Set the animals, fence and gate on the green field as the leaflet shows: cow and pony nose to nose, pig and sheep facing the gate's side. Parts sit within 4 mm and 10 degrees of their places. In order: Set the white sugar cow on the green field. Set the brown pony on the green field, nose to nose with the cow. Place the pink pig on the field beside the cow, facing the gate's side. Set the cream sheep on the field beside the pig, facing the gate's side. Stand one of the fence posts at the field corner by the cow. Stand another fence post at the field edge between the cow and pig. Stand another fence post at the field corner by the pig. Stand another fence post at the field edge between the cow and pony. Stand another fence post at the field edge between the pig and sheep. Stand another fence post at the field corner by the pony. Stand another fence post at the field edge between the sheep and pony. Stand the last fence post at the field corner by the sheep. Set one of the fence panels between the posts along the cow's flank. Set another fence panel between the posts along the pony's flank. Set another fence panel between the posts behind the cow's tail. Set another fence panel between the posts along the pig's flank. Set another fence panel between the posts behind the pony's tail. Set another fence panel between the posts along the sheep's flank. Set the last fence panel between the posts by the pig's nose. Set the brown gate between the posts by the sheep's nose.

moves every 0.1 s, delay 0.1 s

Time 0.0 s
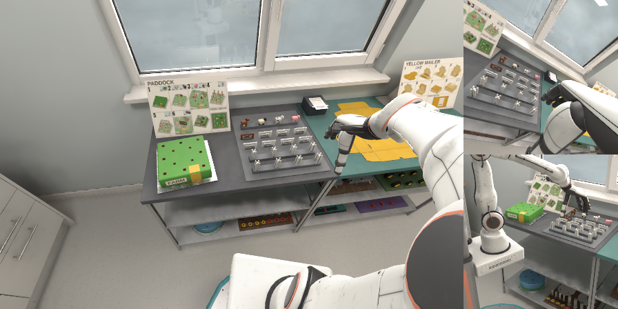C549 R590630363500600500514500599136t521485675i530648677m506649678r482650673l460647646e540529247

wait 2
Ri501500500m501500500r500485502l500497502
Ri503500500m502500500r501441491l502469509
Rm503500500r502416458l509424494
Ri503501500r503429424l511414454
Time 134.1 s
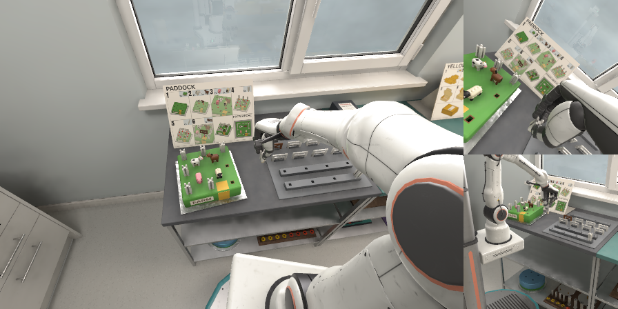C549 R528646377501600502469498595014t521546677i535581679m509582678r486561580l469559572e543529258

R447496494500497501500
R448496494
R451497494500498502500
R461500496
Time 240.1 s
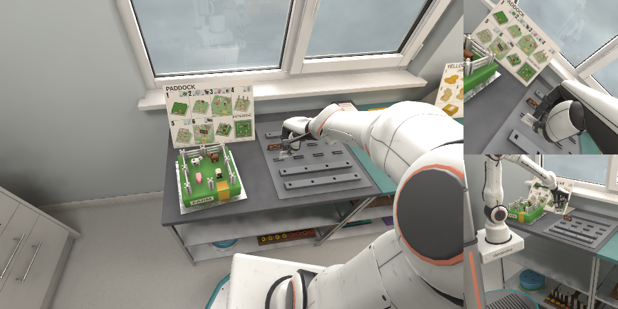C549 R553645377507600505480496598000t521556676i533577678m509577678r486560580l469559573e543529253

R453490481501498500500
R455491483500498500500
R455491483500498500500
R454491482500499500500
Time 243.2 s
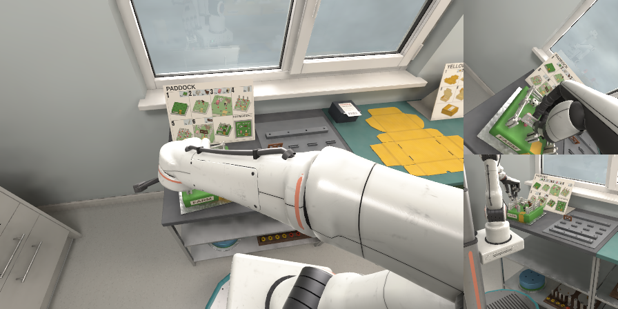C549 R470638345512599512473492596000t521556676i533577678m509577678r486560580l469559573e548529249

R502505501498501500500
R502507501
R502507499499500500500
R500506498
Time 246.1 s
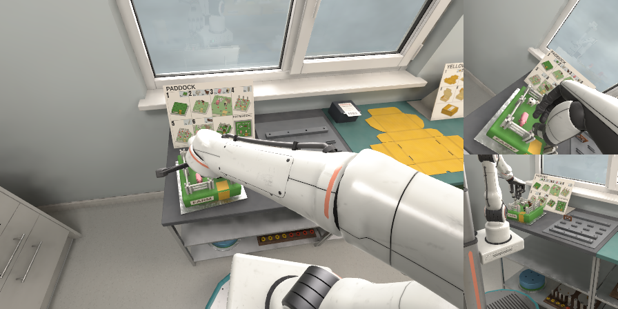C549 R480637352499600506475494597008t521552676i534581678m509581678r486558586l469558577e550530244

R540512533499502500500r500500503l501499504
R540513533500502500500l500500504
R540513532500502499500r500500503l500500503
R541513531500502499500r500500503l501499503
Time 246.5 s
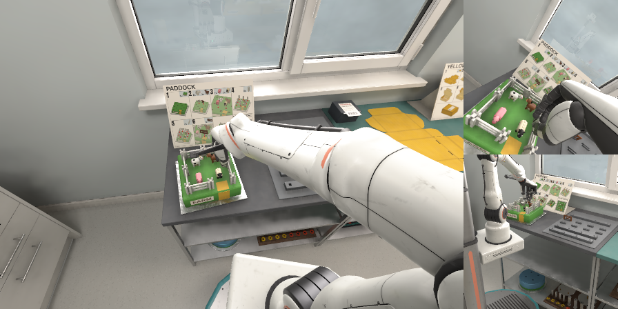C549 R496642366499600503477496597008t521552676i534581678m509581678r486558590l469557582e544529251

R541513532500502499500r500500503
R541514532500502499500r500500502
R541514532500503499500
R541514532
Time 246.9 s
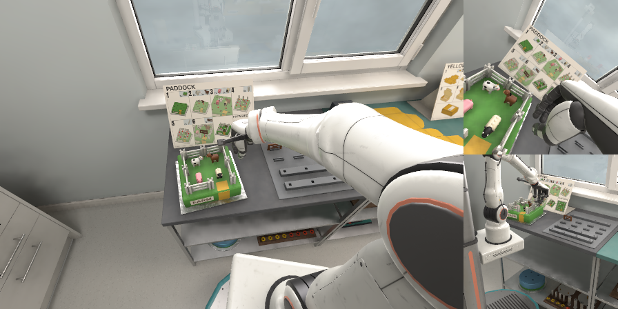C549 R513648380499600501480498598008t521552676i534581678m509581678r486558593l470556584e542530263

R541514532501502499500
R541514531500502499500
R540514530500502499500
R539514531500502499500
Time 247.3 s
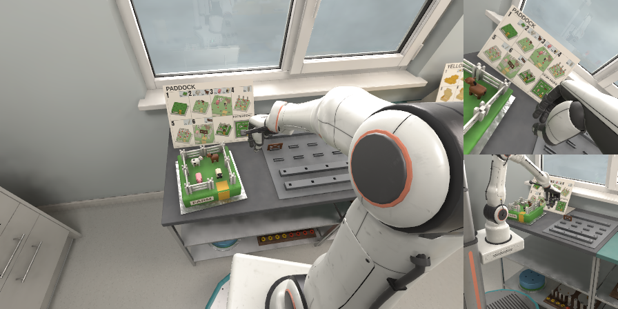C549 R528653392499600500482499598008t521552676i534581678m509581678r486558593l470556584e542532274

R539515531500502499500
R538515530501502499500
R534515526
R526513520501501499500
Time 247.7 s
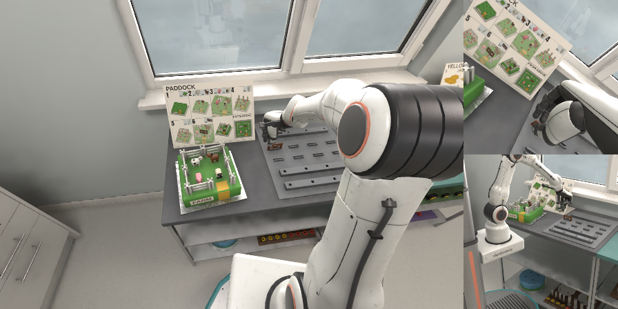C549 R546660407499600499484501599008t521552676i534581678m509581678r486558593l470556584e548539292

R518511513
R508506506
hold
R499500499
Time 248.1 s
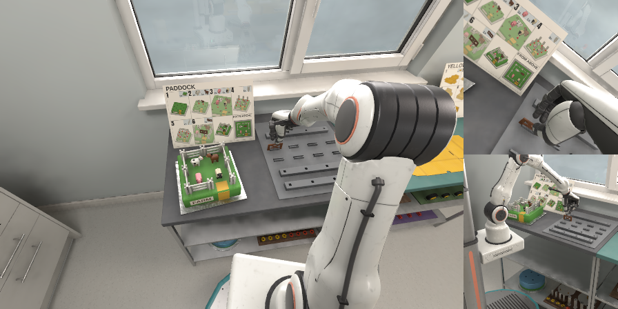C549 R553664413500600499485501599008t521552676i534581678m509581678r486558593l470556584e550542296

hold
Rt500497501i500503500m499503500
Rt500491501i500509500m499509500
Rt500488500i500512500m500512500
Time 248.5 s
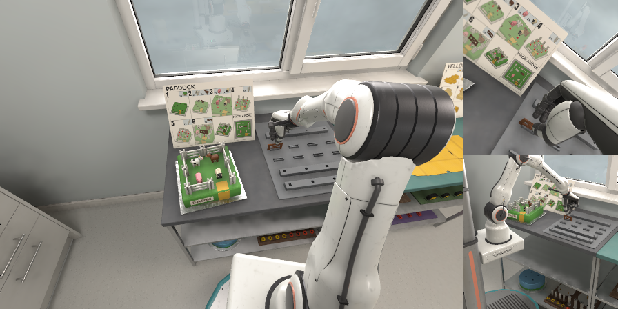C549 R553664413500600500485500599009t521552676i534581678m509582678r486558593l470556584e550542297

hold
hold
hold
hold
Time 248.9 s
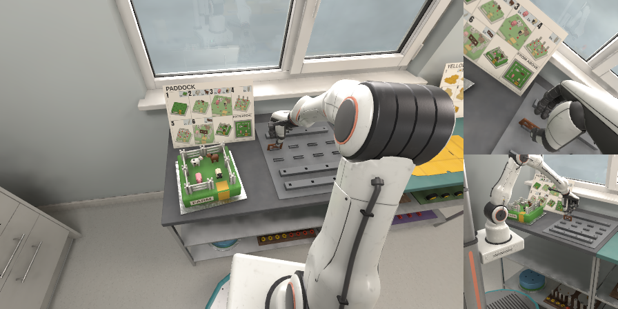C549 R553664413500600500485500599032t521540676i534593678m509593678r486558593l470556584e550542297

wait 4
R500499498
hold
hold
R500499499
hold
R500500499t500502500i500497500m500497500
R500506500t500505500i500494500m500495500
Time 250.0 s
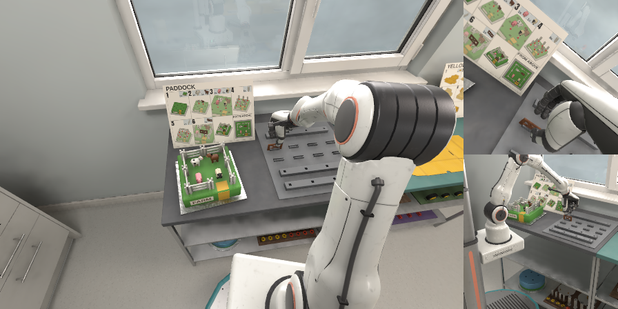C549 R553664412500600500485500599033t521540676i534593678m509593678r486558593l470556584e550541296

R500512500m500495500
R500514500t500504500i500494500m500495500
R500512500t500503500i500494500m500495500
R500507499t500503500i500494500m500495500
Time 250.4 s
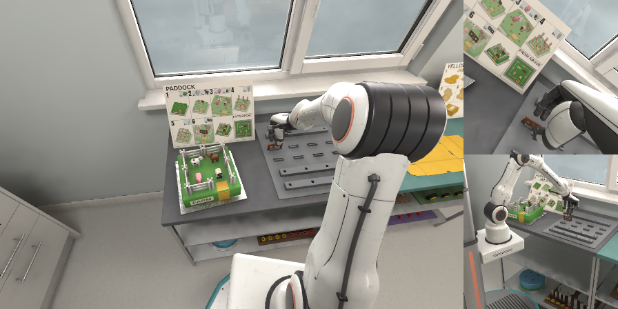C549 R552670413500600500485500599021t521545676i534586678m509587678r486558593l470556584e550543300

Rt500503500i500494500m500495500
Rt500504500i500494500m500495500
Ri500494500m500494500
Rt500504501i500494500m500494500
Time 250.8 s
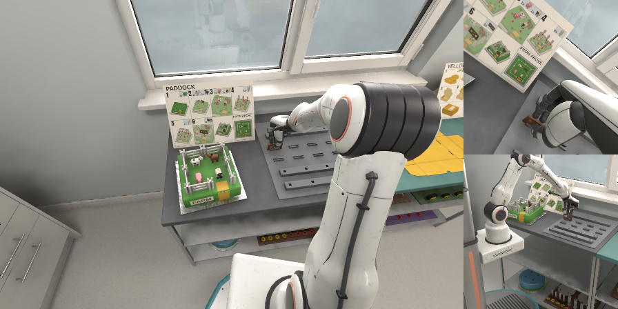C549 R552671413500600500485500599009t521549676i534578679m509581678r486558593l470556584e550544300

Rt500504500m500494499
Rt500505500m500496500
Rt500502499i499497499m500499499
R501498499t500506498i499496498m499498499r500500499l500500499
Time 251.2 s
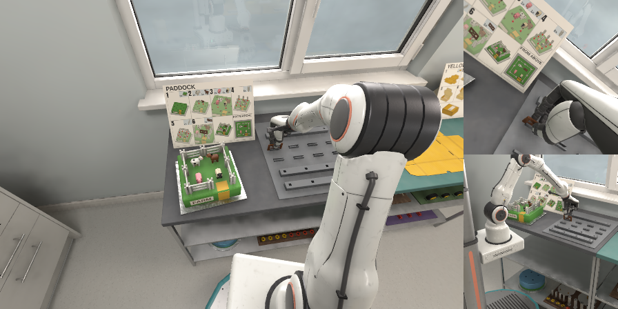C549 R552671413500600500485500599002t521552677i534575679m509575678r486558593l470556584e550544300

R501492499t501509497i498494498m499497498r500500496l500500496
R500483499t501511497m499496498l501500496
R497473497r500500496l501501496
R494466492i499494498m500495498r500500496l501501496
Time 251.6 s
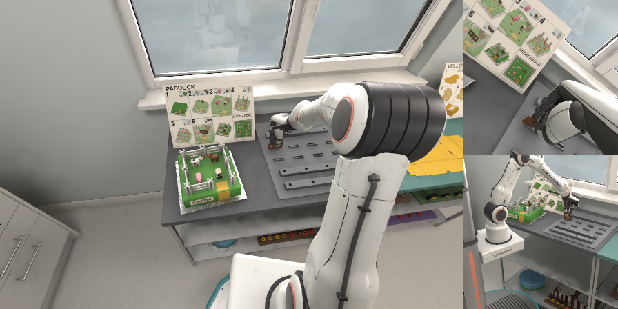C549 R552666413500600500485500599000t521553676i534574679m508575678r486557590l470556581e549541296

R484467483500499500500r500500496
R474472473500499499500r500501496l500501497
R467479467501498498500r500501496l500501497
R465483465501498498500
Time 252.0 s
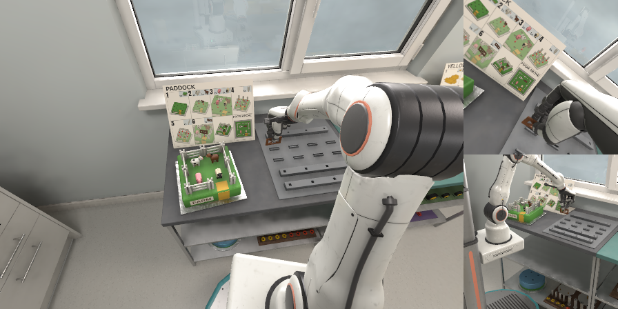C549 R546654406501600501484499599000t521553677i534573678m509575678r486558585l470557577e546536286

R464486464501498498500r499501496l500501497
R465487465501497498500
R465487464501497498500
R465486464501498498500r500502499l500501499
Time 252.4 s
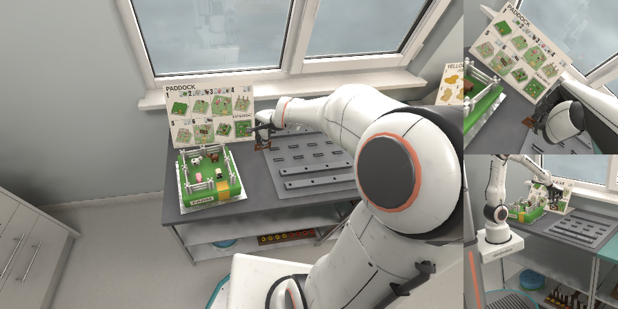C549 R531648391505600505481496598000t521553677i534573678m509575678r486559581l469558574e543531269

R464487464501498498500
R464487464500498498500
R463487464500498498500
R463487464501497498500
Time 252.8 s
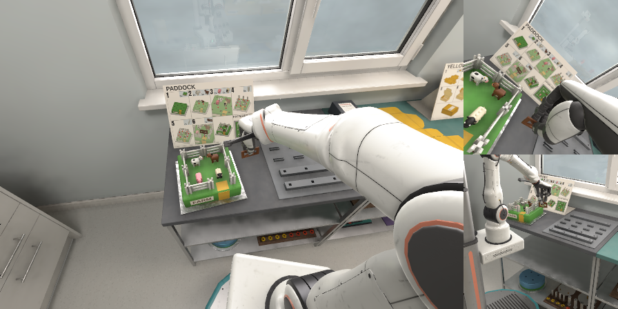C549 R514641374509599508478494597000t521553677i534573678m509575678r486560580l469560573e544529248

R464489463501497498500
R465489464500498499500
R465491465499498499500
R467495467499498499500
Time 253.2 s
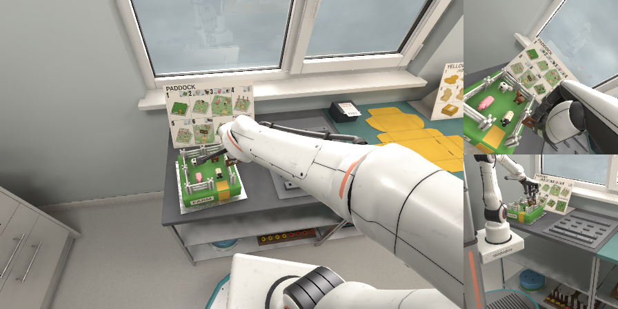C549 R500636361512599512475491596000t521553677i534573678m509575678r486560580l469560573e550530240

R476503476
R486509485
R494509493
hold
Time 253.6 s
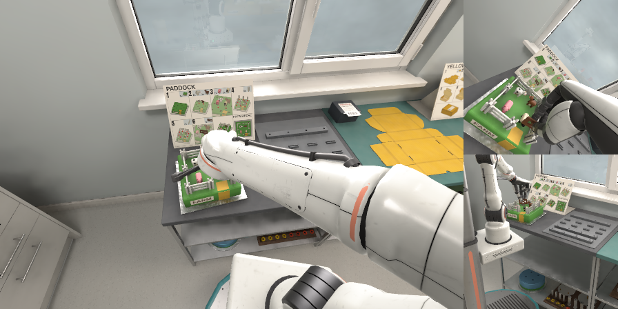C549 R490636351513598513474491596000t521553677i534573678m509575678r486560580l469560573e554531240

hold
hold
hold
hold
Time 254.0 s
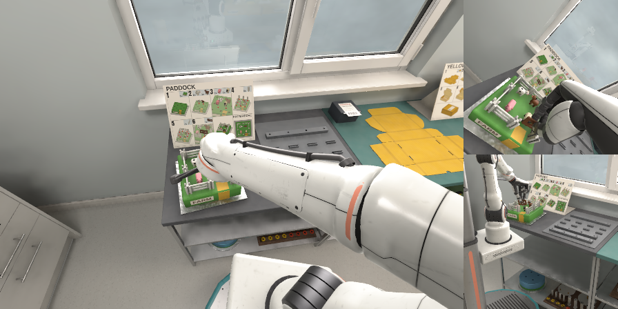C549 R489637350513599512473492596000t521553677i534573678m509575678r486560580l469560573e553531240

R501499501
hold
R501500500
hold
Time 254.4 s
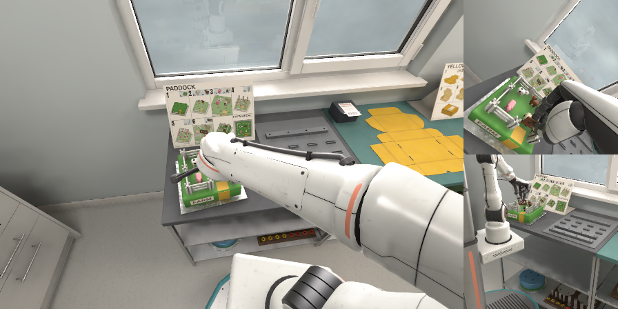C549 R489637350513599511473492596000t521553677i534573678m509575678r486560580l469560573e553531240

hold
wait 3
R501502501500504500500
R500506503499507500500
R500508502499505500500
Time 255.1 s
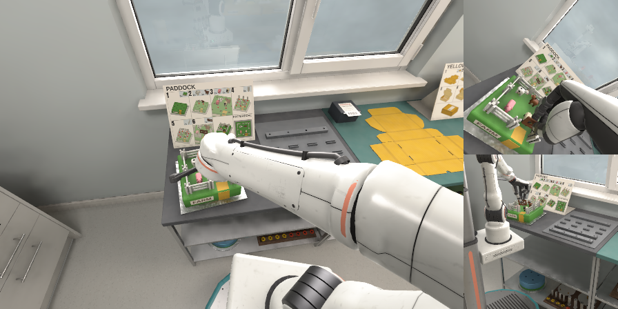C549 R489639351513599510479493597000t521553677i534573678m509575678r486560580l469560573e552530242

R500508500
R500506499
R499505499
R499504499
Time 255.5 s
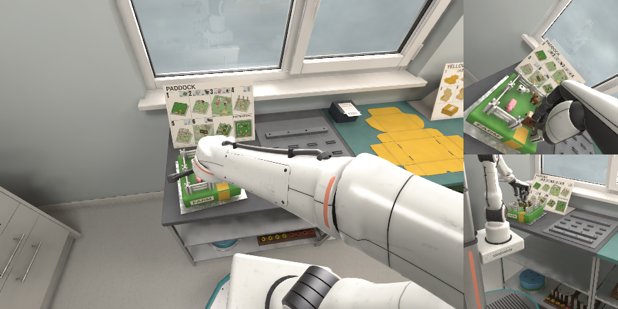C549 R489641351513599510480493598000t521553677i534573678m509575678r486560580l469560573e550530244

R500505499500500501500
R502506500499500503500
R504507500499500505500
R507510501498500508500
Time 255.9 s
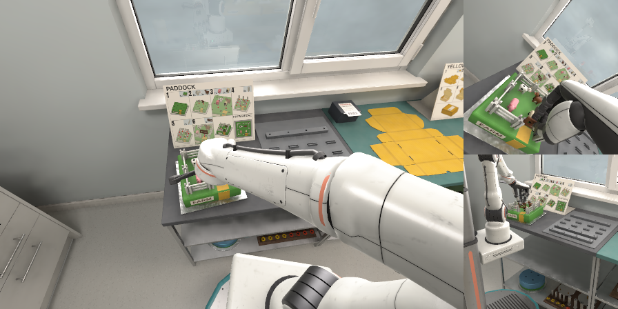C549 R489645351510599509480493598000t521553677i534573678m509575678r486560580l469560573e550530245

R508514501498500510500
R506514502499500507500
R503511500499500503500
R501507500
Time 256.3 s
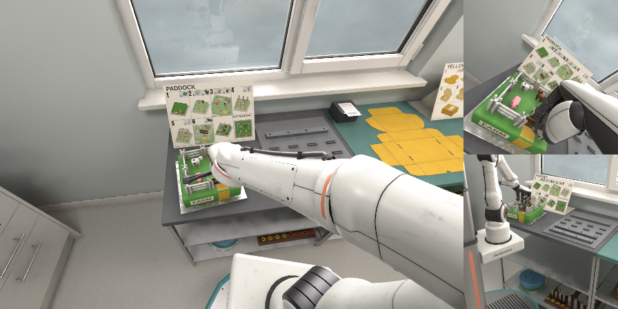C549 R490651351500600506481494598000t521553677i534573678m509575678r486560580l469560573e548530245

R501505499
hold
hold
hold
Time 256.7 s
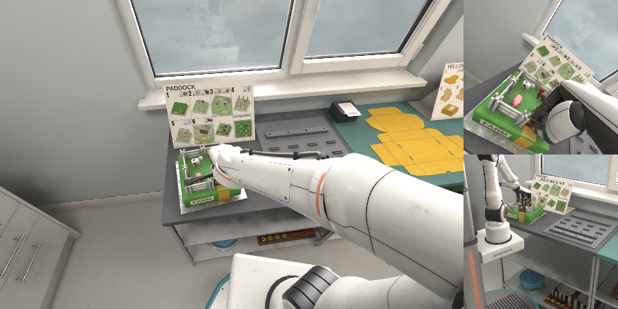C549 R490652351500600506481494598000t521553677i534573678m509575678r486560580l469560573e548530246

R501499499t501505499i499497499m500497499
R502498499t501500500i500499500m500499500
R501495499t500499500i500501500m500501500
R501492499t500499500i500502500m500502500
R501486499t500498500i500505501m500503500
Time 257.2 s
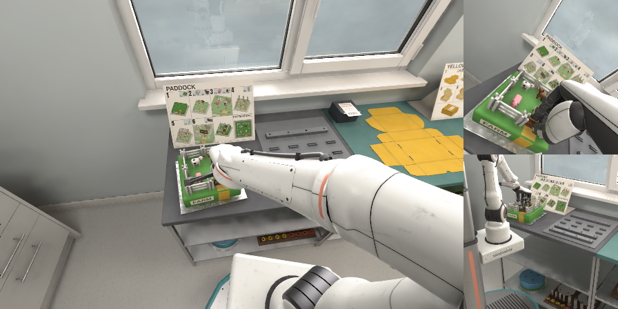C549 R490651351500600506481494598003t521551677i534574679m509576678r486560580l469560573e549530244

R501479500t500498500i500503500m500503500
R502469502i500503500m500503500r500500501l500500501
R505461504t500501500i500505500m500503500r500498506l500500504
R513460511t500502500i500504500r500498505l501497507
